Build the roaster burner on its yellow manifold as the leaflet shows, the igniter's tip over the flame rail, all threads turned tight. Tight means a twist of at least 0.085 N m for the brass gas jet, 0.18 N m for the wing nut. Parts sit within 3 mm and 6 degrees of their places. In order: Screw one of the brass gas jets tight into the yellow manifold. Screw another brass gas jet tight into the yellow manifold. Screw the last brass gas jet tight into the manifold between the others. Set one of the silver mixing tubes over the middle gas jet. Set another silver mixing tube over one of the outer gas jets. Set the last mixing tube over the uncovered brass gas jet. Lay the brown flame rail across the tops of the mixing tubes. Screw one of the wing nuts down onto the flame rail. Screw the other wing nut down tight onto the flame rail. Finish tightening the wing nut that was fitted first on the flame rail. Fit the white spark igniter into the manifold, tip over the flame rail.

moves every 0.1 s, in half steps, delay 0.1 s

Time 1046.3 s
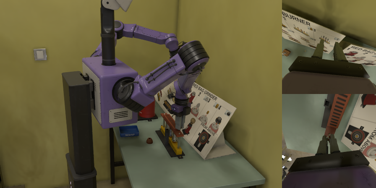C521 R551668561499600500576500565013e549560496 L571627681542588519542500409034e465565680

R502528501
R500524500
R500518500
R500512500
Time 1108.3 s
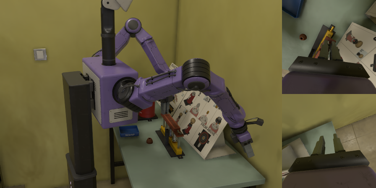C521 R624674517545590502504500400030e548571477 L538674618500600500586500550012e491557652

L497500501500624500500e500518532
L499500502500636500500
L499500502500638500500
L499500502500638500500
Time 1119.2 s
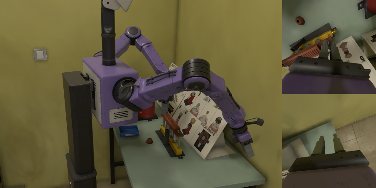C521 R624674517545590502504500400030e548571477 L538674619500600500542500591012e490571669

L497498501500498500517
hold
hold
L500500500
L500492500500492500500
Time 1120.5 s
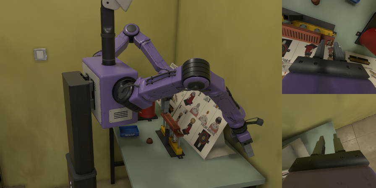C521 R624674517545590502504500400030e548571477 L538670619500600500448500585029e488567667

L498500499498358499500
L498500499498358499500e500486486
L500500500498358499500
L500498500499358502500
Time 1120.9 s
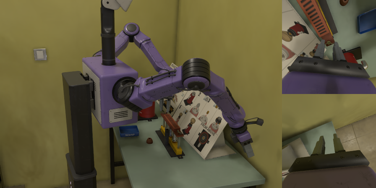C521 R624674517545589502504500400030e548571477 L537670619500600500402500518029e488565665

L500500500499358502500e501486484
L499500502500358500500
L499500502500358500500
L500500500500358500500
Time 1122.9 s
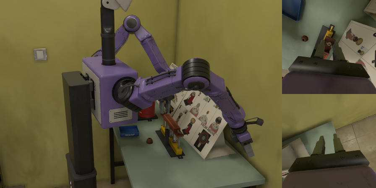C521 R624674517545589502504500400030e548571477 L538673619500600500584500554029e491552640

hold
hold
hold
hold
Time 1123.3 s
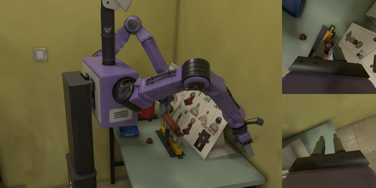C521 R624674517545589502504500400030e548571477 L537674619500600500583500556029e491552640

L500500500499500502471
hold
hold
hold
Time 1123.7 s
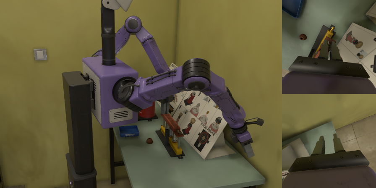C521 R624674517545590502504500400030e548571477 L538674619499600500583501556012e491552640

L497502501499526497500
L497502501498570499500e498506521
L497502501500612500500
L497502501500634500500
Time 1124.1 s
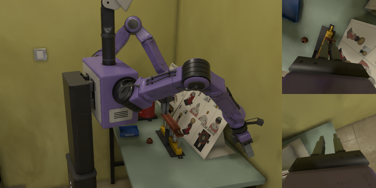C521 R624674517545590502504500400030e548571477 L538674618500600500596500528012e491553643

L497502501500642500500
L499500502500642500500
L499500502500644500500e500524546
L499500502500642500500
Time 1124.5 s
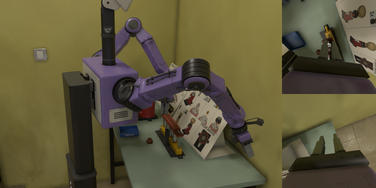C521 R624674517545590502504500400030e548571477 L538674619500600500585500448012e491557651

L499500502500642500500
L500500500500642500500e498522535
L500500500500642500500
L500500500500642500500
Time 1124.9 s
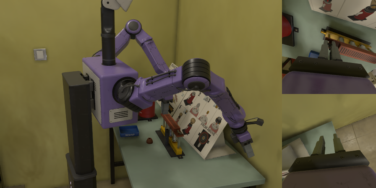C521 R624674517545590502504500400030e548571477 L537674619500600500518500402012e491561657

L500500500500642500500e499518526
L500500500500642500500
L500500500500644500500
L500500500500644500500e498516518
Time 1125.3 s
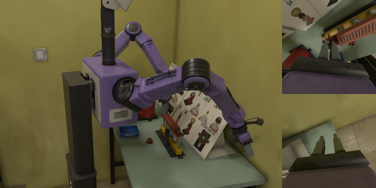C521 R624674517545590502504500400030e548571477 L537674619500600500448500414012e491563661

L498500499500644500500
L498500499500642500500
L498500499500642500500e501512513
L498500499500642500500
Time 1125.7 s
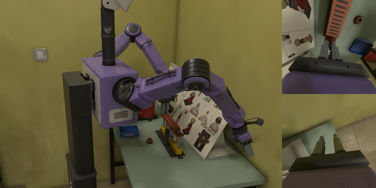C521 R624674517545590502504500400030e548571477 L538674619500600500400500491012e490567665

L498500499500644500500
L498500499500644500500
L498500499500644500500e500508507
L498500499500644500500
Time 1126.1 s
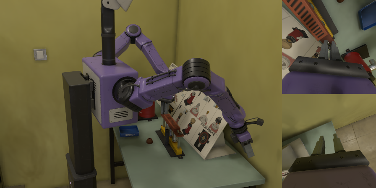C521 R624674517545590502504500400030e548571477 L538674619500600500420500560012e491568666

L498500499500620500500
L498500499500576500500
hold
hold
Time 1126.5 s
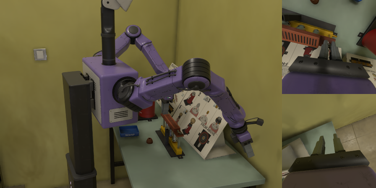C521 R624674517545590502504500400030e548571477 L538674619500600499469501595012e490569667

hold
hold
L498500499500504500518
hold
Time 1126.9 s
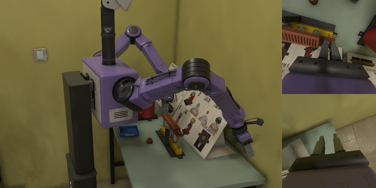C521 R624674517545590502504500400030e548571477 L538674619500600499470501595013e490569667

hold
hold
L499490502500492500500
L499474502500476500500
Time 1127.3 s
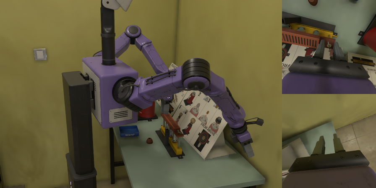C521 R624674517545589502504500400030e548571477 L537674618500600499471501596030e490569667

L500466500500448500500
L500474500500416500500
L500488500502392501500e496484488
L500498500500380500500e500486486
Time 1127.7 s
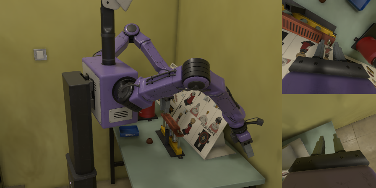C521 R624674517545589502504500400030e548571477 L537670618500600499435500576030e488567667

L502502501500378500500
L500500500500376500500
L499500502500376500500e501488488
L499500502500376500500
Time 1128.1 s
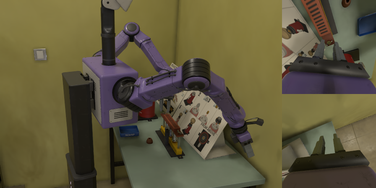C521 R624674517545590502504500400030e548571477 L537670619500600500401500514030e489565665

L500500500500376500500
L500500500500376500500e498486484
L500498500500394500500
L500496500500426500500
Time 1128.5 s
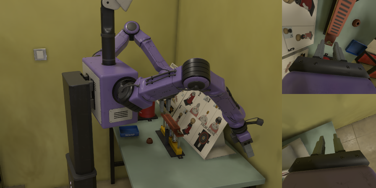C521 R624674517545589502504500400030e548571477 L538670619500600500416500446030e489563662

L498492499500456500500
L500488500498468499500
L500486500500470500500
L500486500500470500500
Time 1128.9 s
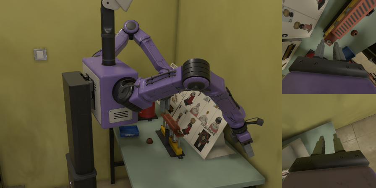C521 R624674517545589502504500400030e548571477 L537668619500600500432500427030e488561662

L500488500500476500500
L500490500500480500500
L500494500500486500500
hold
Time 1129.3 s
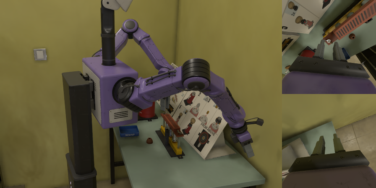C521 R624674517545589502504500400030e548571477 L537666619500600500442500418030e487560662

hold
hold
R486496510497492501500
R470494519493482503500
R453490531489470505500
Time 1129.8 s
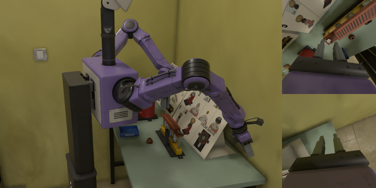C521 R623674518544590502506499400030e547570477 L538666618500600500443500418030e487560662

R441490537487464508500
R436488544486460507500
R432488546486458507500
R432488546487456505500
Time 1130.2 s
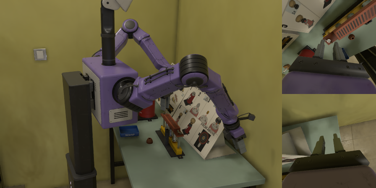C521 R613672524540591504527493404030e545566479 L537666619500600500443500418030e487560662

R431488545487456505500
R432490543488456504500
R432490543488456504500e488472518
R432492543487454501500
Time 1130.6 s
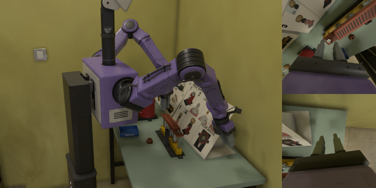C521 R602670532537593507551486415030e543562480 L537666619500600500443500418030e487560662

R431492545487454501500
R431494545486456503500
R431494545488456504500
R432494543487456505500
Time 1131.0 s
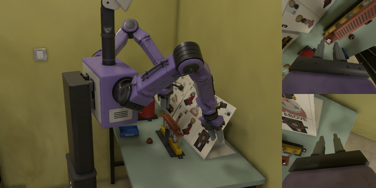C521 R590669540534594509572481433030e541557485 L537666619500600500443500418030e487560662

R430494542487456505500
R432494543488458507500
R432496543487458508500
R434496540486458510500
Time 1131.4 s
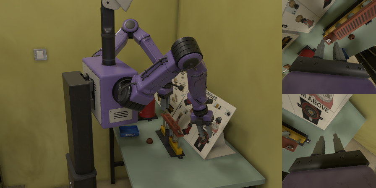C521 R579668547529595510587478455030e540554489 L537666619500600500443500418030e487560662

R435498536485456512500
R438496535487456513500
R438496535488458514500
R440496532487458515500
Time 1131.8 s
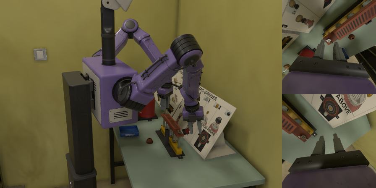C521 R568667553520598508596481480030e541554493 L537666619500600500443500418030e487560661

R441496530489458517500
R445498528489458517500
R449500526490460518500
R457504521492464516500e516508523
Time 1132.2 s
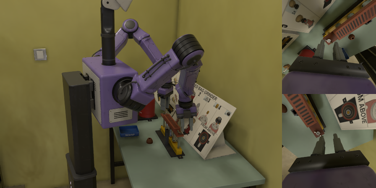C521 R558667558510599504599490506030e544555496 L537666619500600500443500418030e487560661

R464506517493468514500
R475508512495474511500
R484510506496482509500
R492516502498490506500
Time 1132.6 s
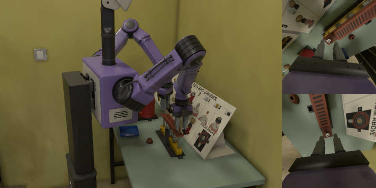C521 R552668561502600501597498524030e546556499 L537666619500600500443500418030e487560662

R498524499
R500528500
R500528500
R499522502
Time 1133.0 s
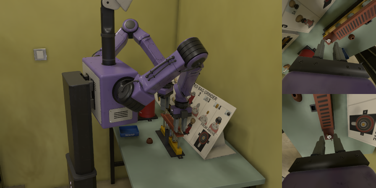C521 R552672561500600500596500527030e549558502 L537666618500600500443500418030e487560662

R500516500
R500508500
hold
hold
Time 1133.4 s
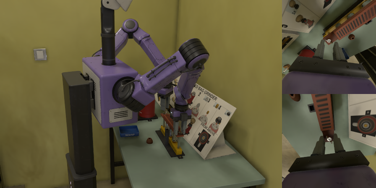C521 R552674561500600500596500527030e549559503 L537666619500600500443500418030e487560662

hold
R500500500500500500470
hold
hold
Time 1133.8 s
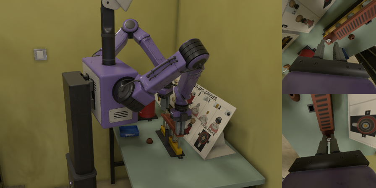C521 R552674562500600501596500527012e549559503 L538666619500600500443500418030e487560662

hold
R498500499500524500500
R498500499500564500500
R498500499500604500500e491488513
R498500499499626502500
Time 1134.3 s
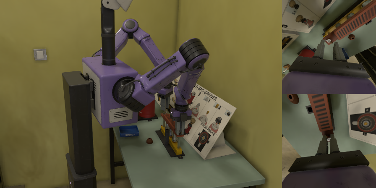C521 R552674562500600501600500508012e549558503 L538666619500600500443500418030e487560662

R498500499499634502500
R498500499499636502500e487484520
R498500499499636502500
R498500499499634502500
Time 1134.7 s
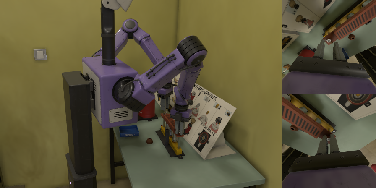C521 R552674562500600501578500437012e547556507 L538666619500600500443500418030e487560662

R497500498499634502500
R497500498499634502500e481480528
R496500499499634502500
R496500499499636502500
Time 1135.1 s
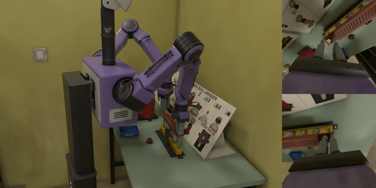C521 R552674561500600501511501401012e544552511 L538666619500600500443500418030e487560662

R496500499499636502500
R497500501499636502500
R497500501499612502500e478484533
R497500501499570502500
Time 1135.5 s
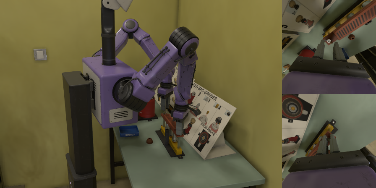C521 R552674561500600501439501421012e540549516 L538666618500600500443500418030e487560661

hold
hold
hold
R497500501500504500518
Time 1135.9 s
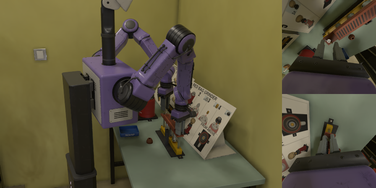C521 R552674561500600500424500435012e539549518 L538666618500600500443500418030e487560662

hold
hold
hold
R500496500502498501500
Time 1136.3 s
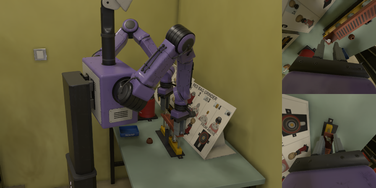C521 R551674561500600500423500436030e539549518 L537666619500600500443500418030e487560662

R500482500502484501500
R500468500500466500500
R500470500500440500500
R498482499500420500500
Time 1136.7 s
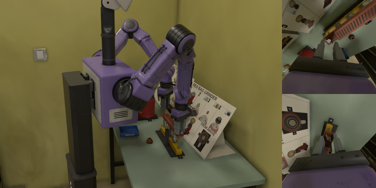C521 R552671561500600500431500428030e538548513 L538666619500600500443500418030e487560662

R498496499500406500500
R500500500500400500500e519516476
R502502501500400500500
R502500501500404500500
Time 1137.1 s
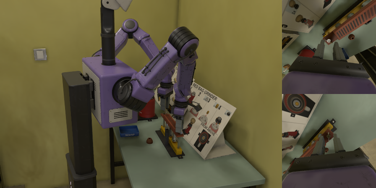C521 R551670561500600500478500402030e542551508 L538666619500600500443500418030e487560662

R500496500500426500500
R498494499500450500500
R498490499500468500500
R500488500500470500500
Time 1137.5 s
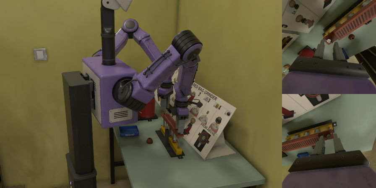C521 R551669561500600500520500402030e543552505 L537666619500600500443500418030e487560662

R500486500500470500500
R500488500500472500500
R500490500500478500500
R500492500500484500500
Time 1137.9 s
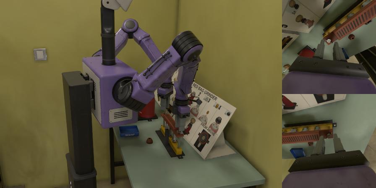C521 R551667561500600500536500407030e543553503 L537666619500600500443500418030e487560662

R500494500500490500500
hold
hold
hold
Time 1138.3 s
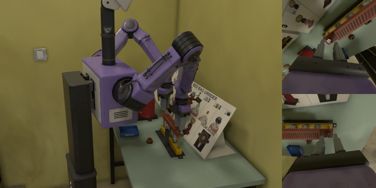C521 R552666561500600500542500409030e543553502 L537666619500600500443500418030e487560662

R520492485504494498500e490498476 L507490529503504492506
R541484468508488496500e484500445 L514482561507510486500
R568474447511482491500e475502415 L523472598511516476500e442476526
R582474432513480485500e470506405 L527466617516520472500
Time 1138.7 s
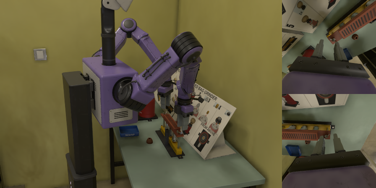C521 R556665558501600503546502411030e542553498 L539665625505600502441504419036e484559663

R594484421510482475500 L528462630519520472500
R598498419505488465500 L526462636520522475500
R595512427501498460500 L524464639519522479500
R588522439498510457500 L522466643520522482500
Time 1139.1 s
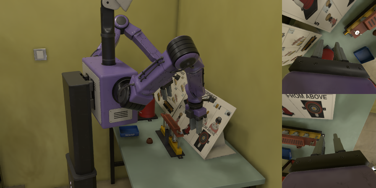C521 R573663544518598509554498416030e535553483 L544658649523597511432524430036e469555671

R579528452500520461500 L516468644521522487500
R571532459502528465500 L509470644520522492500
R570534465508534474500 L497474643520524499500
R570536468513536485500 L488480642521524502500e452516525
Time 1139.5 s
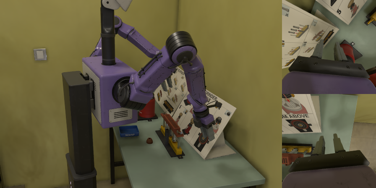C521 R586668536538592506540489409030e537551489 L546653673531594517426535443036e459558677

R567532473516536494500 L477490641520524506500e455516523
R559528477516530501500 L464502638519524508500e457518521
R546520483514524505500 L449514632518524510500
R531514490509516504500 L435526625517524511500
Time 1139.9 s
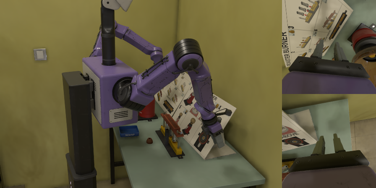C521 R596673532540591507523498403030e542558486 L541652696530593522417537458036e451561681

R516506494506510502500 L423536617514524515500
L418544611512522515500
L413550603506522519500
L411554599503522521500
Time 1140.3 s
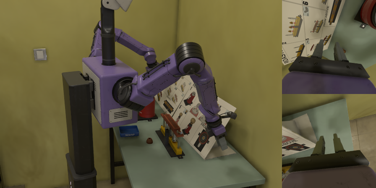C521 R598674531540591508518500402030e543559485 L528659715526593525410533473036e442567686

L410558596496524524500
R502500501 L412560595490524525500
L413562593485524526500
L415564590479524527500
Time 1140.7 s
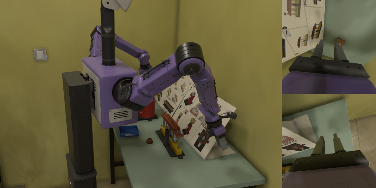C521 R598674531540591508518500402030e543559485 L513669731516597517403519485036e438576690

L428564577478524526500
L441560562477522523500
L461552539482518519500
L477542523487512513500
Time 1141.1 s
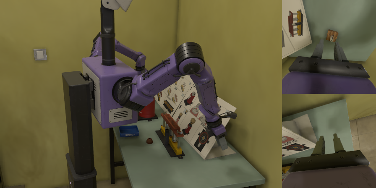C521 R598674531540591508518500402030e543559485 L503680743503600503400504496036e443585694

L490526508
L496512502498502503500
hold
L500500500
